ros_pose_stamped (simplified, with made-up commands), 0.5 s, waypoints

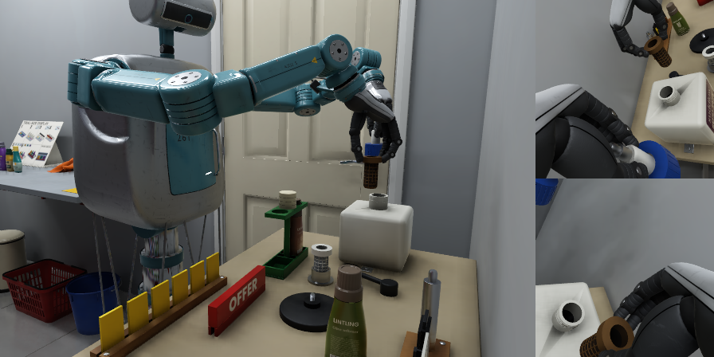R 606 -17 245, 0 0 -100, 82 58 0, 33, tips 15 21 124, 21 68 125, 4 68 125. L 569 209 284, 0 0 -100, -67 74 0, 15, tips 15 -29 124, 20 -60 126, 4 -58 125. Base. Camera 759 -811 333, -44 88 -17, 89 45 1
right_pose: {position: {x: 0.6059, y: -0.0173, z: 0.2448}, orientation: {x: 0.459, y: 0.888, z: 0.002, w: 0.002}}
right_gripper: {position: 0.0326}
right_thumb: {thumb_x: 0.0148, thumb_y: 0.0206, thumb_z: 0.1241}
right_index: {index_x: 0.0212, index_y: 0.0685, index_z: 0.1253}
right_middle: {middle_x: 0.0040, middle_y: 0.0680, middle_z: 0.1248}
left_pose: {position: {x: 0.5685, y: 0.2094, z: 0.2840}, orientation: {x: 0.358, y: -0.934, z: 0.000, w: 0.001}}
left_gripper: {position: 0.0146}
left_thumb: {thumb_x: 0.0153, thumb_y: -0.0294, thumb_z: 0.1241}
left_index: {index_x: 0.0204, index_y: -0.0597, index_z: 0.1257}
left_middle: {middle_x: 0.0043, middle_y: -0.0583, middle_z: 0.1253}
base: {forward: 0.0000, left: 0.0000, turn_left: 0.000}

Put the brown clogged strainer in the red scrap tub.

right_pose: {position: {x: 0.5874, y: -0.1446, z: 0.2444}, orientation: {x: 0.554, y: 0.833, z: 0.001, w: -0.001}}
right_gripper: {position: 0.0177}
right_thumb: {thumb_x: 0.0155, thumb_y: 0.0341, thumb_z: 0.1221}
right_index: {index_x: 0.0206, index_y: 0.0607, index_z: 0.1233}
right_middle: {middle_x: 0.0042, middle_y: 0.0632, middle_z: 0.1231}
left_pose: {position: {x: 0.5685, y: 0.2092, z: 0.2847}, orientation: {x: 0.358, y: -0.934, z: 0.000, w: 0.000}}
left_gripper: {position: 0.0003}
left_thumb: {thumb_x: 0.0172, thumb_y: -0.0523, thumb_z: 0.1162}
left_index: {index_x: 0.0198, index_y: -0.0426, index_z: 0.1188}
left_middle: {middle_x: 0.0048, middle_y: -0.0515, middle_z: 0.1221}
base: {forward: 0.0001, left: 0.0001, turn_left: 0.000}
